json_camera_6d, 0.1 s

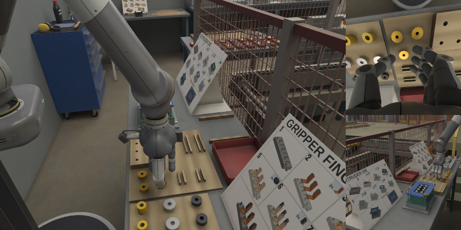R -34 171 695, 4 85 53, 2 -53 85, 42, tips 0 -33 176, 30 31 178, 0 32 178, -30 31 178. Base. Camera 1427, -4 -85 -53
{"arm": {"position": [-0.034, 0.171, 0.695], "rotation": [-0.999, 0.023, 0.035, 0.018, -0.528, 0.849], "gripper": 0.042, "thumb": [0.000, -0.033, 0.176], "index": [0.030, 0.031, 0.178], "middle": [0.000, 0.032, 0.178], "ring": [-0.030, 0.031, 0.178]}, "base": [0.000, 0.000, 0.000]}

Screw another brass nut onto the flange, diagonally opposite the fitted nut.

{"arm": {"position": [-0.034, 0.177, 0.699], "rotation": [-0.999, 0.022, 0.036, 0.019, -0.528, 0.849], "gripper": 0.042, "thumb": [0.000, -0.033, 0.176], "index": [0.030, 0.031, 0.178], "middle": [0.000, 0.032, 0.178], "ring": [-0.030, 0.031, 0.178]}, "base": [0.000, 0.000, 0.000]}
